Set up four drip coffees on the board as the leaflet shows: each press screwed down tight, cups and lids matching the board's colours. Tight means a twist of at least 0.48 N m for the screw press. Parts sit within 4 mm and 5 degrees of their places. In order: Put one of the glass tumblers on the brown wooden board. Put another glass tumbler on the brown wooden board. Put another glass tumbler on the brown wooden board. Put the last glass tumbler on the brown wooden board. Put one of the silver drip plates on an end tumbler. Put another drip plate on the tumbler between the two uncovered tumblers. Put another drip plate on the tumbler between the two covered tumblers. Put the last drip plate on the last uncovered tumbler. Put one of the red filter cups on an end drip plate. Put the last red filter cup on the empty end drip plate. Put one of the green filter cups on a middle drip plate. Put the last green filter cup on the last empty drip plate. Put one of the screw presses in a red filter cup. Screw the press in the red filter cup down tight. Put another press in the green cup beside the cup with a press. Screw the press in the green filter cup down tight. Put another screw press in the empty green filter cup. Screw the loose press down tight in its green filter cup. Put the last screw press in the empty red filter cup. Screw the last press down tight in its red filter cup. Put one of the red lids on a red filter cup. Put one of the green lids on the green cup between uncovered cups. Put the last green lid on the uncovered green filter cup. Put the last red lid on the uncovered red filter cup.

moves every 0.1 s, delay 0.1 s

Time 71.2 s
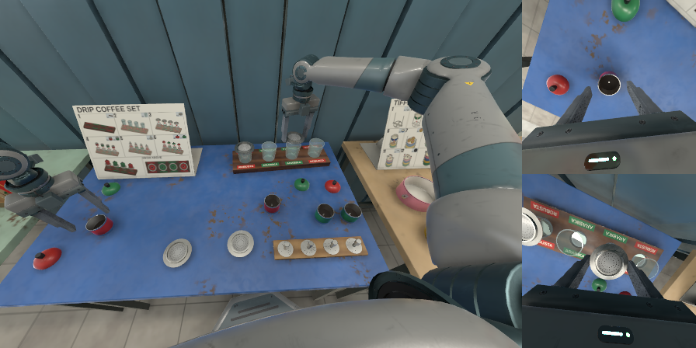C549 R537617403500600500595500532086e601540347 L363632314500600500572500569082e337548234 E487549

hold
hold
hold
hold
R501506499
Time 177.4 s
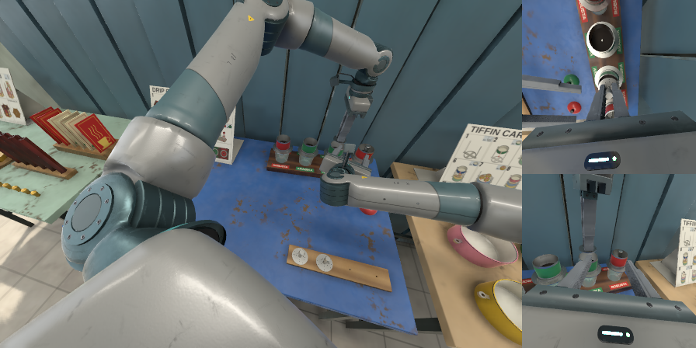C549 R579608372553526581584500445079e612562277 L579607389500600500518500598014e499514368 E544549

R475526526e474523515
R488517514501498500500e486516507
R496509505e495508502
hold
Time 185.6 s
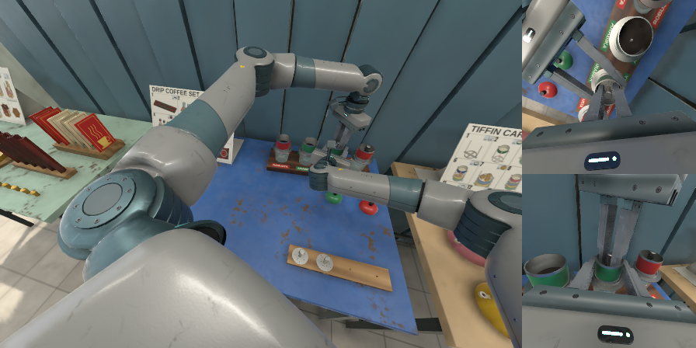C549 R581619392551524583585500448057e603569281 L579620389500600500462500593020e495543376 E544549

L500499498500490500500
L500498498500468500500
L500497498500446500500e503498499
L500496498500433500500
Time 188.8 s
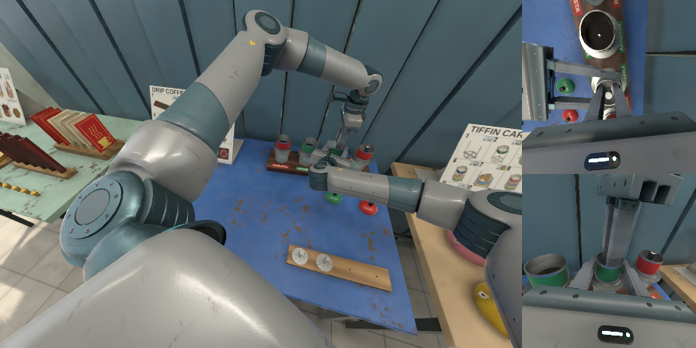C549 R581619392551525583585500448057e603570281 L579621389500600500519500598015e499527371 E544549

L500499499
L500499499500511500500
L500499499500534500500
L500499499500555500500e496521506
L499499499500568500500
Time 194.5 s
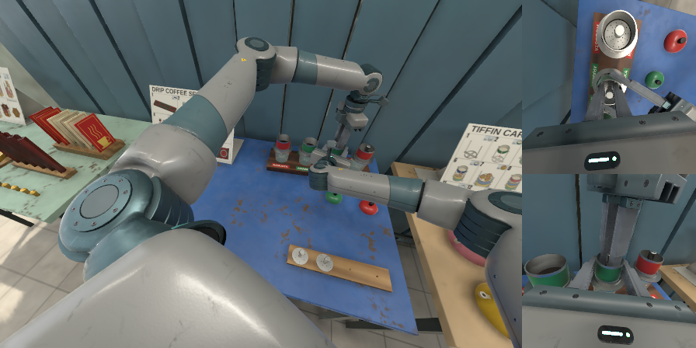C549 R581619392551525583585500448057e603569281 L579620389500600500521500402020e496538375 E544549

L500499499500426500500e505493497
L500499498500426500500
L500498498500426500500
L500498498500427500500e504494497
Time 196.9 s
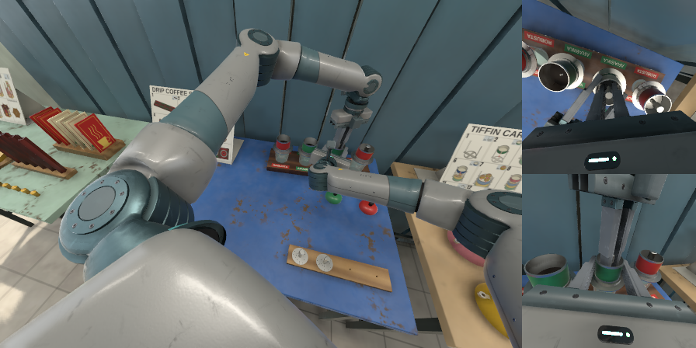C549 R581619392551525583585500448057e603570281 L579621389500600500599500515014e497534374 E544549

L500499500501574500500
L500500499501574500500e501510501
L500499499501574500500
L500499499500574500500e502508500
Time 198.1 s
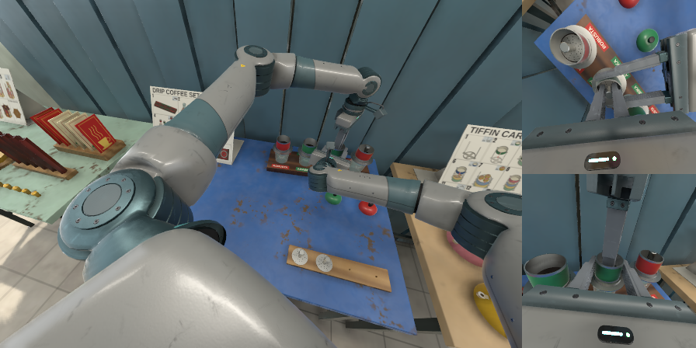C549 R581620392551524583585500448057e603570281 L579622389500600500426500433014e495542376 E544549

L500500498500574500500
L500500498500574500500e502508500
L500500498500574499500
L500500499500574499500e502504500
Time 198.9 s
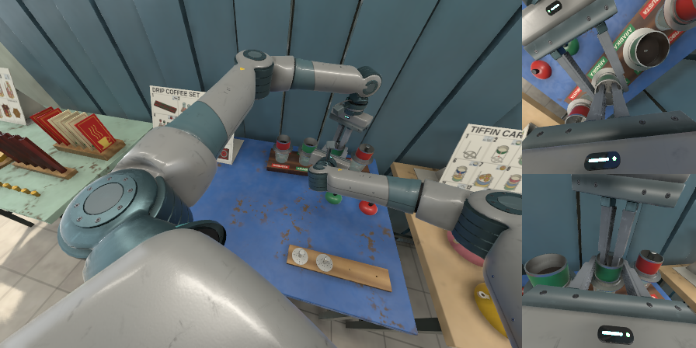C549 R581619392551525583585500448057e603570282 L579621389500600500443500582014e495544376 E544549

L500500499500528500500
hold
hold
hold
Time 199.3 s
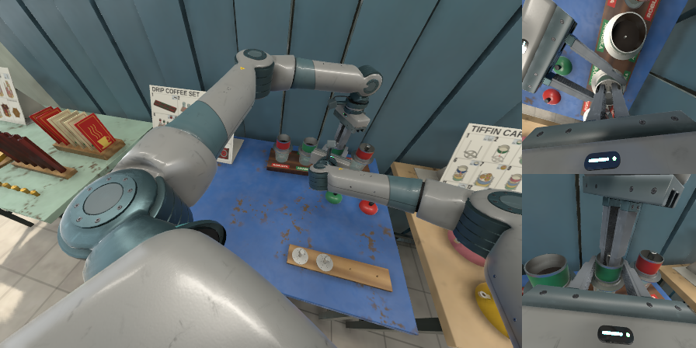C549 R581619392551525583585500448057e603569282 L579620389500600500475500597014e495544376 E544549

hold
L499500499500499500510
L499500499500499500505
hold
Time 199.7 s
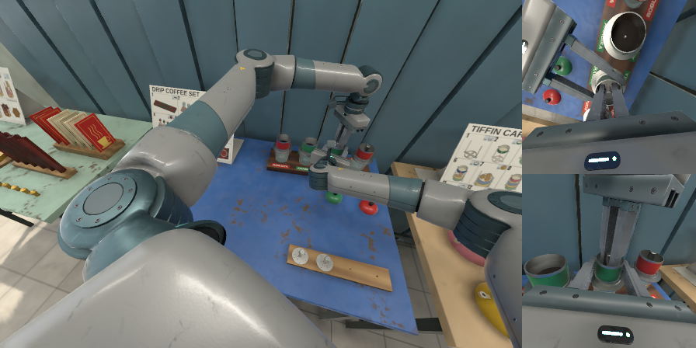C549 R581619392551525583585500448057e603569282 L579621389500600500475500597025e495544376 E544549

hold
L500498498501487500500
L500497498501464500500
L500496498500443500500e502498499
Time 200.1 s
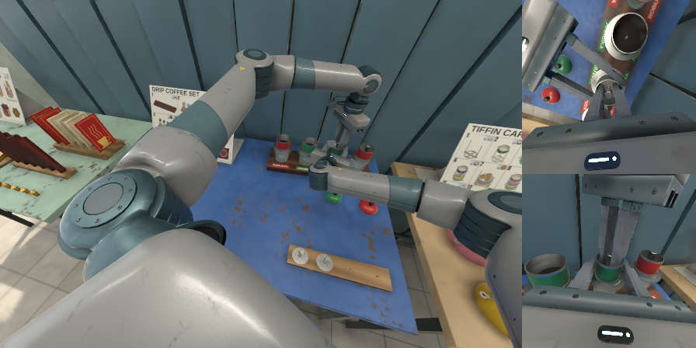C549 R581619392551525583585500448057e603569281 L579621389500600500468500595019e495544376 E544549

L500496499500431500500e503498499
L500497499500428500500e503495498
L499498498500427500500
L500499498500426500500
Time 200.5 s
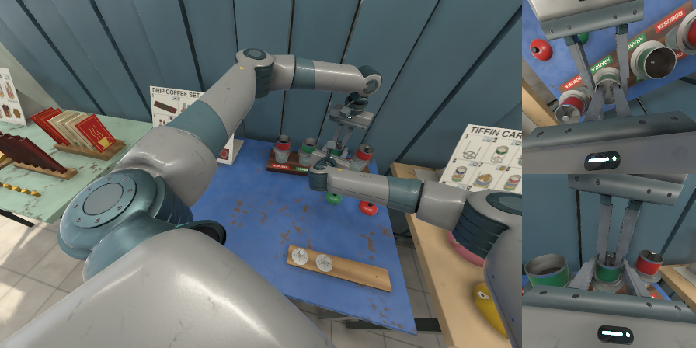C549 R581619392551524583585500448057e603570281 L579620389500600500407500537019e495542376 E544549

L500498499500426500500e503499499
L500499499500426500500
L500500499500427500500e505495498
L500501498500430500500
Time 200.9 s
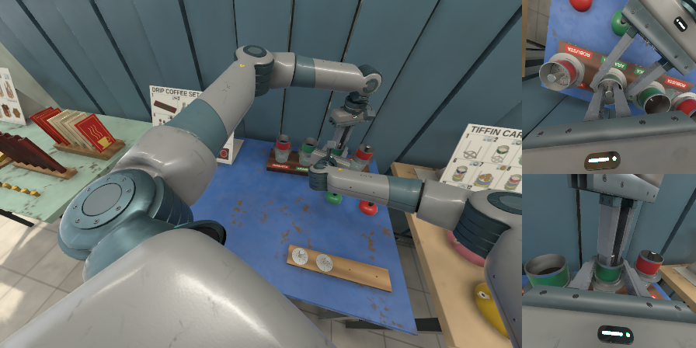C549 R581619392551525583585500448057e603570281 L579621389500600500407500464019e495542376 E544549

L500500498500450500500
L500500498500473500481
hold
hold
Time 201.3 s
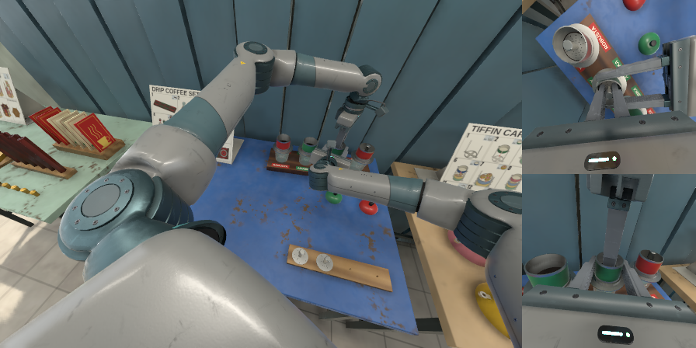C549 R581619392550525583585500448057e603569281 L579620389501600500439500421015e495540375 E544549

hold
L499500499500503501500
L499505499501522500500
L499511499501544500500e503509500
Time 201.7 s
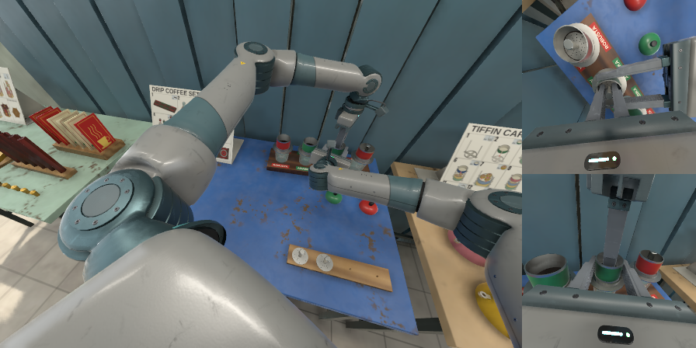C549 R581619392551525583585500448057e603569282 L579620389500600500435500424015e495540376 E544549

L498517498501561500500
L498522498500568501500
L498526498500569501500
L498528499500569501500e504519500
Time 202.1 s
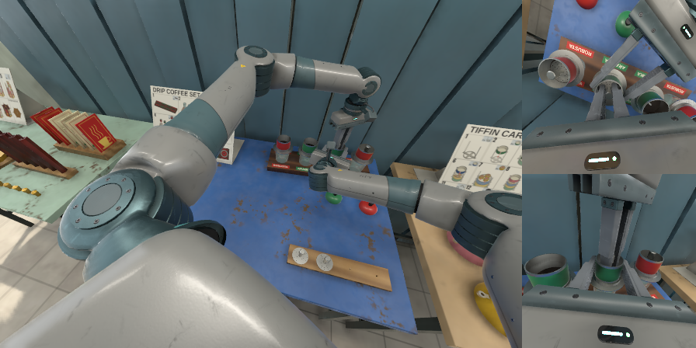C549 R582619393551524583585500448057e604570282 L580621389501600500401501486015e496543377 E544549

L498529499500565501500e501516500
L498529499500559501500
L498529499500551501500
L498529499500545500500
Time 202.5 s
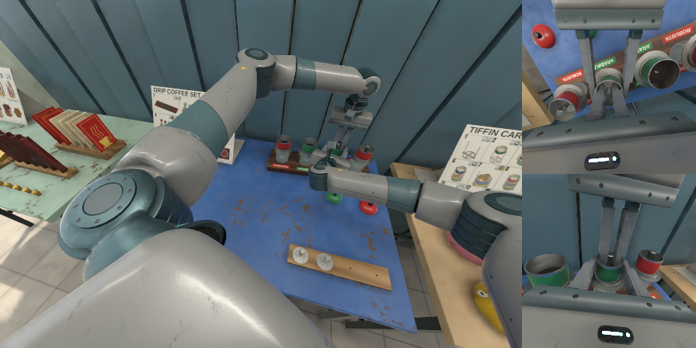C549 R582620393551524583585500448057e604571283 L580622390500600500414500552014e497544377 E544549

L498529499500539500500
R500498499500499500500 L498529499500533500500
L498529499500523500500
R499498500 L498529500500513500500
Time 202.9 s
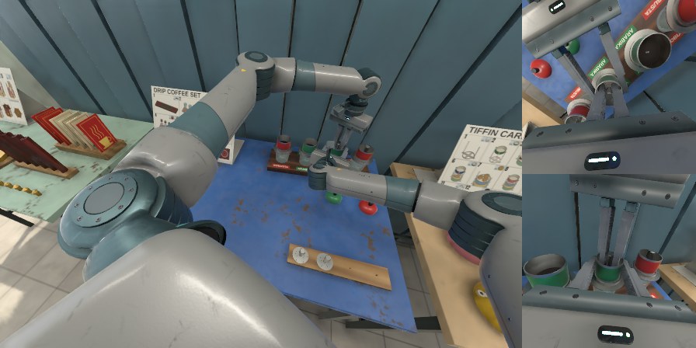C549 R582619393552525582584500446057e603571283 L580621390500600500438500579015e497545377 E544549

hold
hold
hold
L498529500500507501500
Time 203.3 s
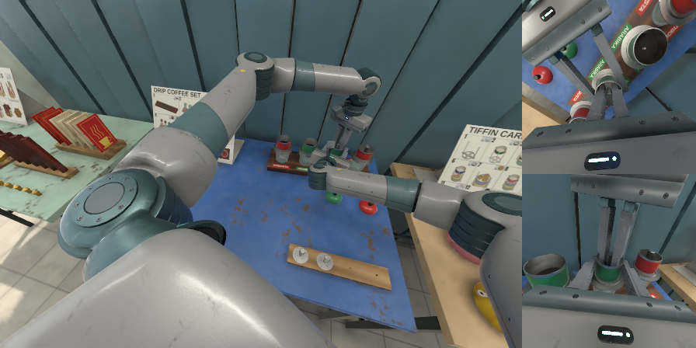C549 R582619393552525582584500446057e603571283 L580621390501600500441500581015e497546378 E544549

L498529500500512501500e502512500
L498529500500516501500e502512500
L498529500500517500500e500513501
L498529500500513500500e500513501
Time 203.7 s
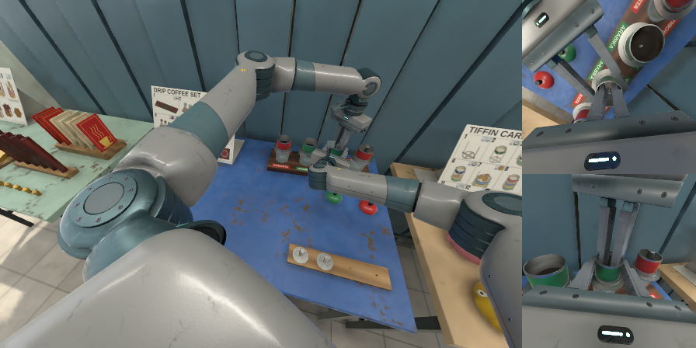C549 R582619393552525582584500446057e603571283 L580621390500600500449500586015e497545377 E544549

Le500513501
hold
hold
hold
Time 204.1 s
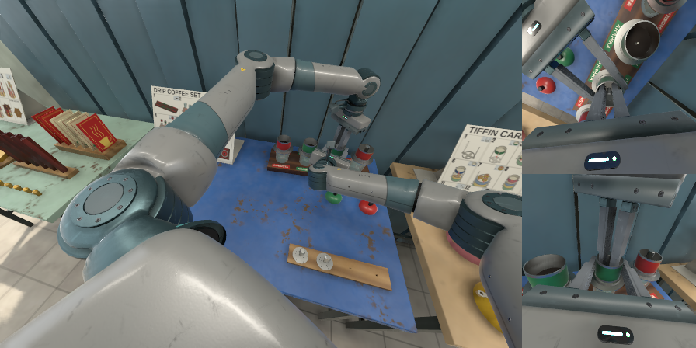C549 R582619393552525582584500446057e603571283 L580622390501600500455500589015e496545378 E544549

L499520500500503501500
L500512500
L500506501
L501501500
L500500500
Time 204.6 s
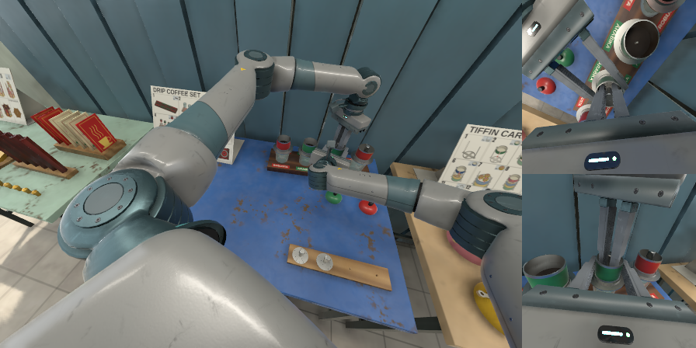C549 R582619393552525582584500446057e603570283 L579621389500600500456500590015e496544377 E544549

R498498498501498499523 L500500499500502500510
L500500499501502500505
hold
R500500498500499500500
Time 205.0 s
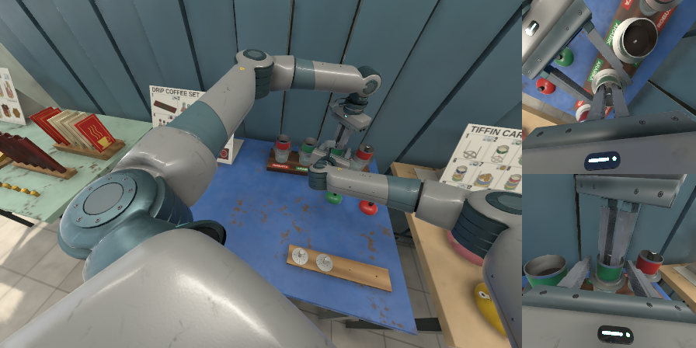C549 R581619392551524583585500448080e603570282 L579621389500600500457500590015e495544376 E544549

hold
R500500499
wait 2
R500499498 L499500498500500500500
R497498493
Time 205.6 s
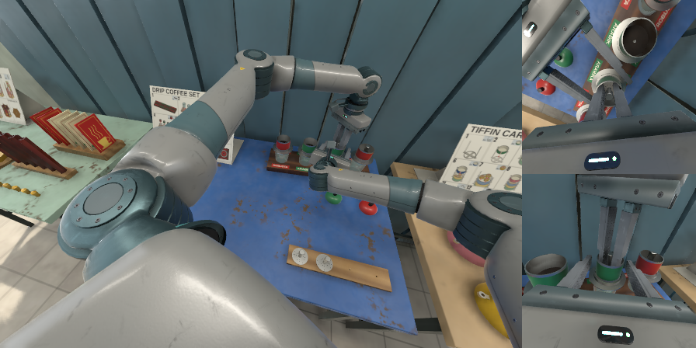C549 R581619392550524583585500448080e603570281 L579621389500600500457500590020e495544376 E544549

R493496486
R485492475e504497498
R480490467e505495498
R480490468e503495499
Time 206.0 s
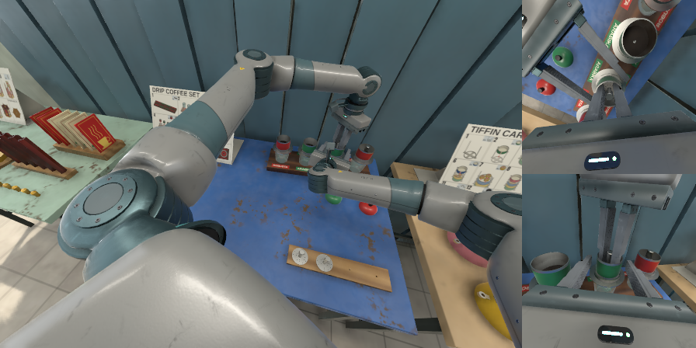C549 R578618387550525583586500448080e605569281 L579621389500600500457500590020e495544376 E544549

R486491473e503496499 L500499499
R496491480500501500500 L500494499
R506489481500502500500 L500485499
R519482475500504500500 L501469499
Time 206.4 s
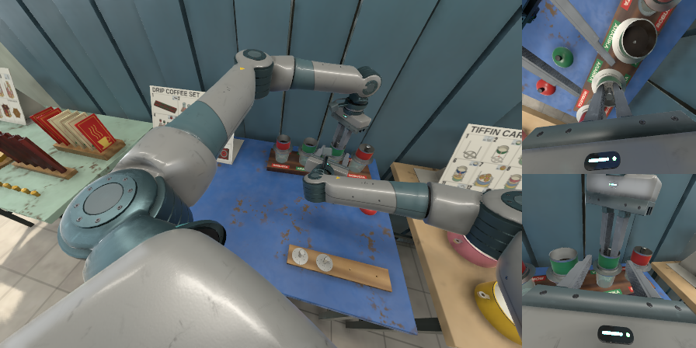C549 R574615379550525583585500448080e607567280 L579620389500600500457500590020e495543376 E544549

R530474465501506500500e526484484 L499455497500499500500e501479498
R539466455501507500500e535478476 L495447492500494500500e496473498
R545461449500508500500e539473470 L488445484500487500500e489470499
R549458445500509500500e541473465 L478447472500476500500e479469501
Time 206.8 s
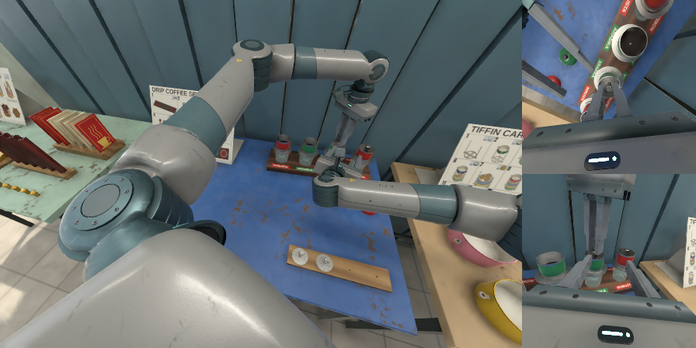C549 R584607367555524580582500443080e617560272 L578607388500600500454500589020e492535376 E544549

R550457444500509499500e540472462 L470448459500466500515e472467501
R549458444500509499500e539473460 L463452449500457500500
R548459445500509499500e537473457 L461455443499452501500
R548459445500510500500e535473455 L463460439499449501500
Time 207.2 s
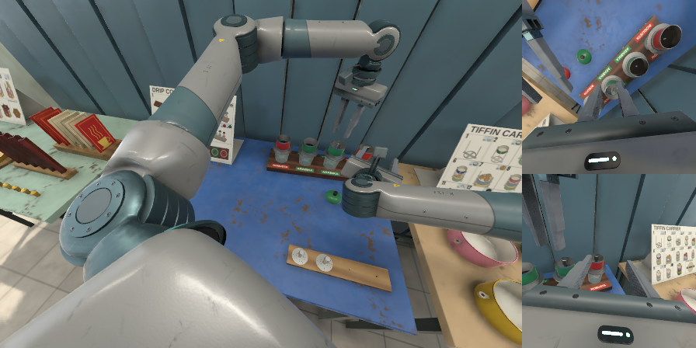C549 R598595352561524575577500437080e628553263 L570592377501600501429500570035e484526376 E544549

R549459445500510500500e533473452 L465465437499448501500
R549459445500510500500e531472449 L469469435499447501500
R550459444501509500500e530473443 L471471433499446500500
R550459443501510500500e528474440 L475474430499445500500
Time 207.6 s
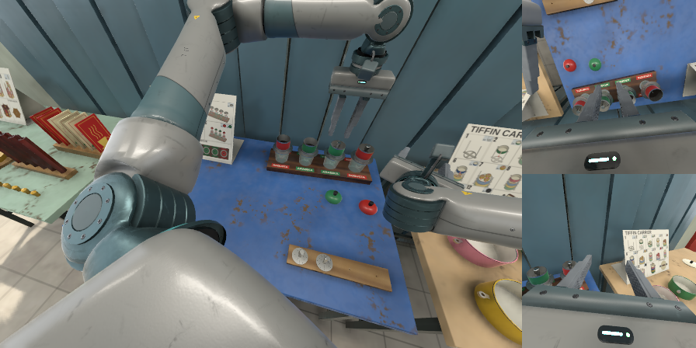C549 R614581334569525568571500429080e639544248 L558580358501600501402500518035e475515374 E544549

R551459442500510500500e525475436 L478477429499445500500
R550459442500510499500e522475433 L482481427498445501500
R550460442500509499500e518477429 L485484427498445501500
R550460442500509499500e514479426 L489487426498445501500
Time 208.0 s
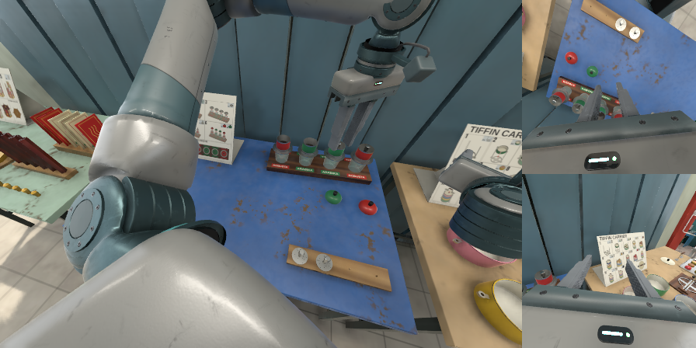C549 R631568316575525561563500422080e648535227 L551572335501600501410502457035e473503369 E544549

R550461442500510500500e510482426 L492491425499445500500
R547464444500509500500e505487429 L496498424499445500500
R543468449500509500500e503492435 L500505424499446500500
R534477459500507500500e501497448 L503515431498451500500
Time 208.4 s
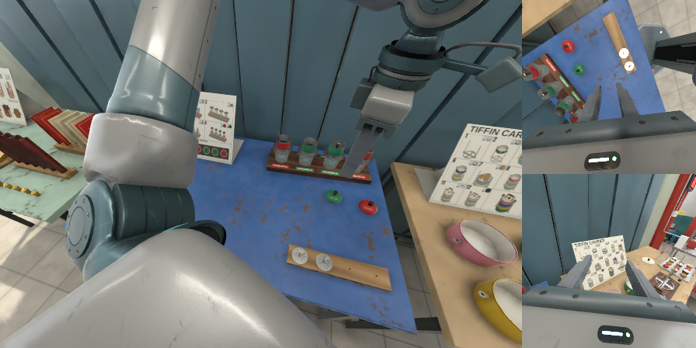C549 R650554295582524552554500416080e652527196 L548569308500600501460501408035e483483355 E544549

R524487471e499501464 L504526441498459500500
R513494484500503500500 L503540458498471500500
L502552474499482500500e541500480
L501565488499491500500e544512489
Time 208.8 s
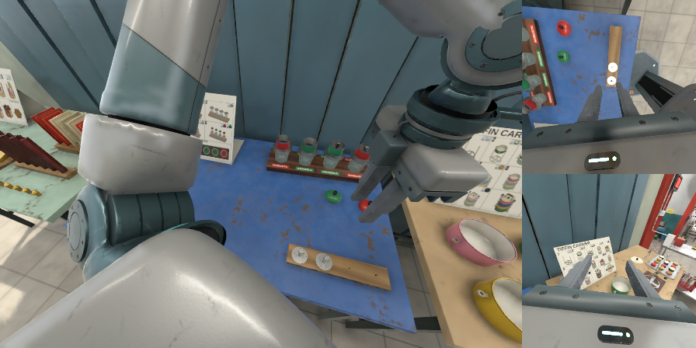C549 R658549287584525548549500413080e652527188 L549576291500600501501501400035e492476345 E544549

L500575495e548521494
L499582498e554530496
L498584498
L498580499
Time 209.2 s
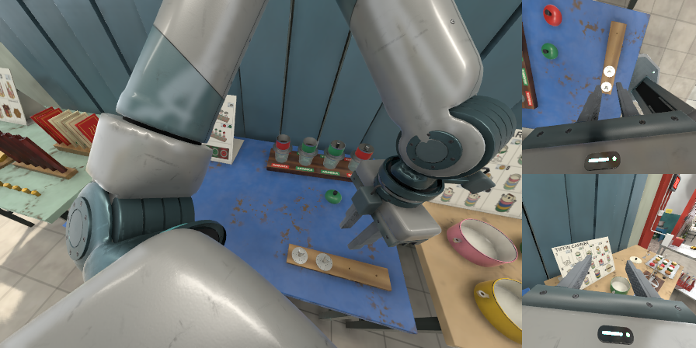C549 R658549286585525547549500413080e652527187 L550599288499600501509501400035e508481340 E544549

L498574499
L498559500
L498542500e528530499
L498523500e515517499
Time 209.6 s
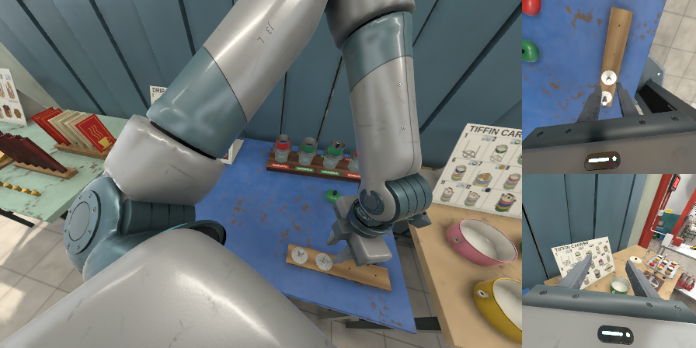C549 R658549286585525547549500413080e652527187 L550625288499600500509500400035e526495339 E544549

Le507508499
L499503499500500499500
L499500500
hold
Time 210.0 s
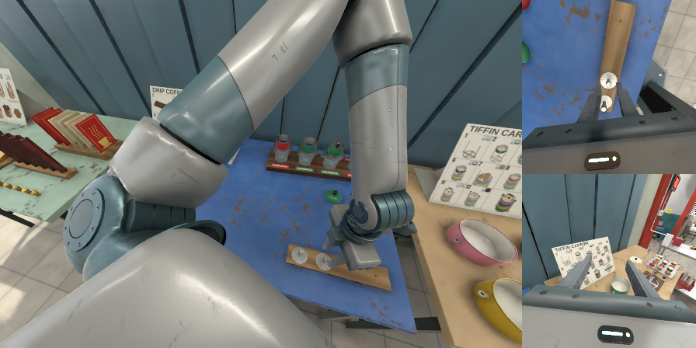C549 R658549286585524547549500413080e652527187 L550631288500600500509500400035e530499339 E544549

hold
hold
hold
R497499501
hold
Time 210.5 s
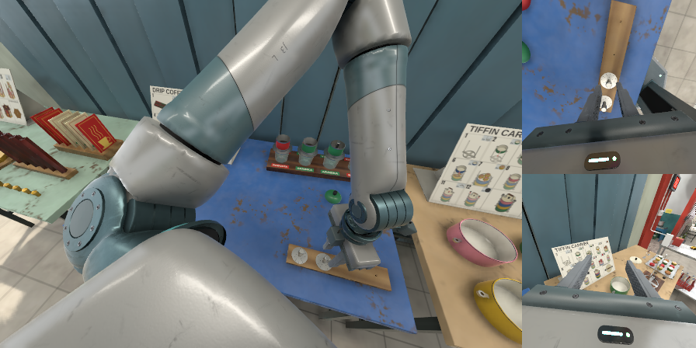C549 R658549286585524547549500413080e652527187 L550631288500600500509500400035e530499339 E544549

hold
hold
R498498500
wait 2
L499505500
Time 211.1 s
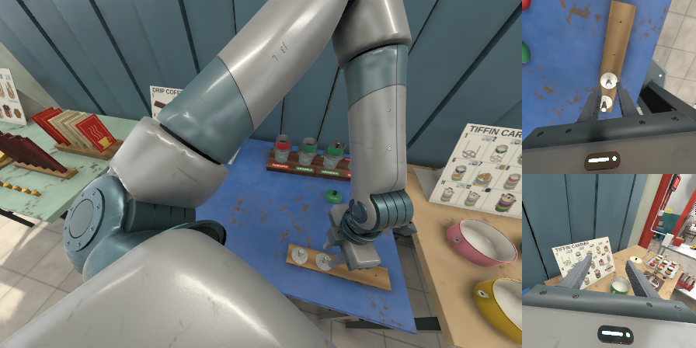C549 R658549286585525547549500413080e652527188 L550631288500600500509500400035e530499339 E544549

R498499500 L498511500
L498522500
L498529500e514534509
R498499500 L499531500e512542515
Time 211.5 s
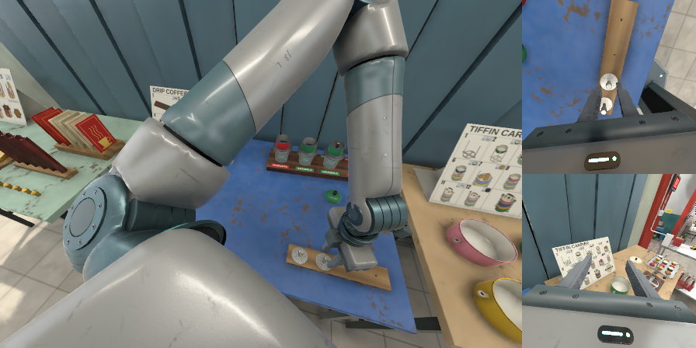C549 R658549286585524547549500413080e652527188 L550635288500600500509500400035e531502340 E544549

L499527500e508540517
L499521500e504534515
L498515500e502526512
L498509500e500517508
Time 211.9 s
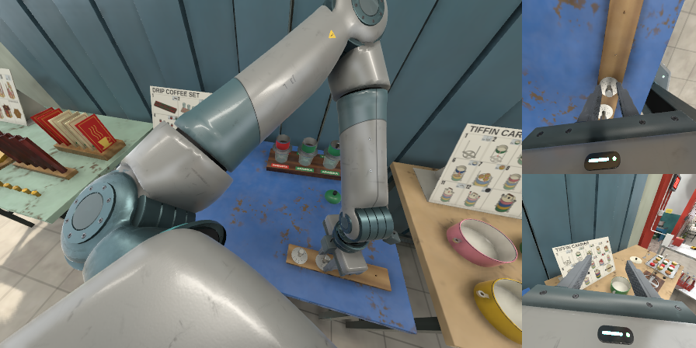C549 R658549286585525547549500413080e652527188 L550645288500600500509500400035e535517345 E544549

L499503500500500500465e499509505
Le499503502
L499500500
hold
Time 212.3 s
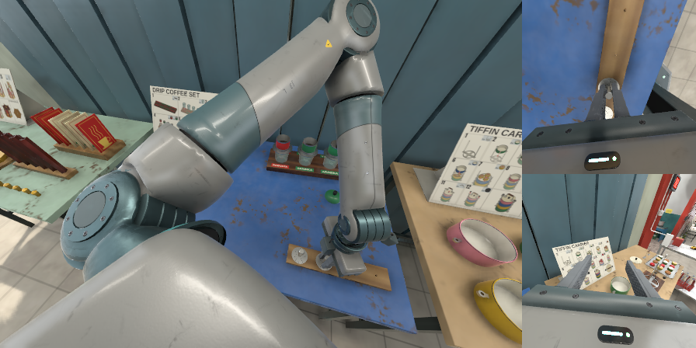C549 R658549286585524547549500413080e652527188 L550646288500600500509500400015e535519346 E544549

L498498500
L498489500
L499478501500499500500
L499468508500494499500
L499463517500486500500
